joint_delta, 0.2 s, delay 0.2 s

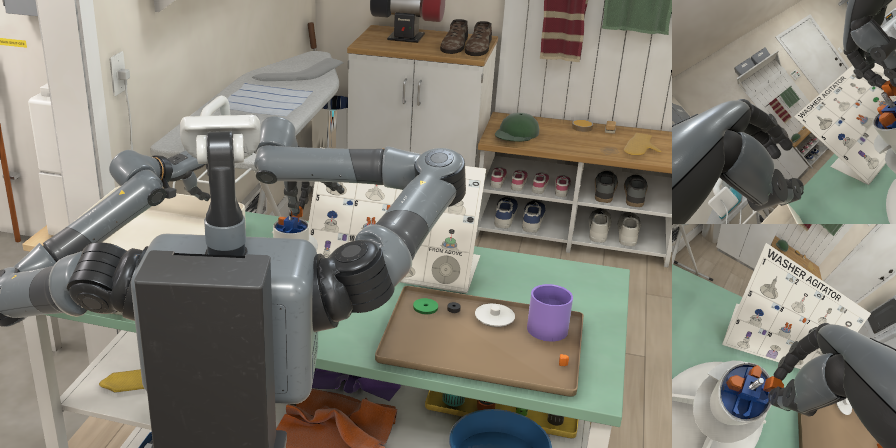R joints 95 54 -76 117 73 -100 114, 557 -59 265, -3 4 -100, 83 -55 -5, 54, tips 19 37 124, 25 62 123, 6 153 101, -22 144 97. L joints 25 59 -14 126 57 -44 16, 604 144 285, 46 -36 -81, -64 50 -58, 36, tips 17 -20 123, 26 -73 124, 6 -73 124, -15 -73 121. Torso joints 611. Base. Camera -1220 -272 1161, 88 7 -46, 8 -100 1

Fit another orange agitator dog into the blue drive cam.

R474510528472557522470485t502510497i500493497r500500500 Lt500500500i500500500m500500500r500501500 B500500500
